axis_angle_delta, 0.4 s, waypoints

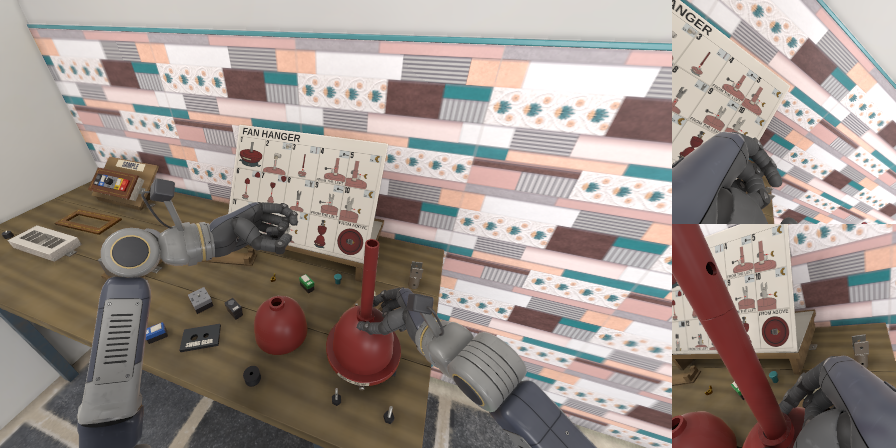R 485 -60 899, 28 74 -61, 94 -34 2, 20, tips 18 22 125, 16 70 125, 7 45 63, -10 43 56, -22 42 51. L 527 66 1064, -12 -97 -21, -99 13 0, 17, tips 17 -24 107, 17 -70 107, 6 -44 74, -10 -40 66, -21 -39 59. Base. Head 0 36. Camera 120 0 1378, 81 0 -59, 0 -100 0

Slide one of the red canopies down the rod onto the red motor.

right position: 0.0 0.0 -0.2; rotation: -0.31 0.95 -0.10 0.4; gripper: 3.5; thumb: -0.4 -0.9 -0.1; index: -0.1 1.0 0.0; middle: 0.0 -0.1 0.9; ring: 0.0 -0.2 0.7; little: 0.1 -0.1 0.5
left position: 0.0 0.0 0.0; gripper: 1.8; index: 0.0 0.0 0.0; middle: 0.0 0.0 0.0; ring: 0.0 0.0 0.0; little: 0.0 0.0 0.0
base: 0.0 0.0 0.0
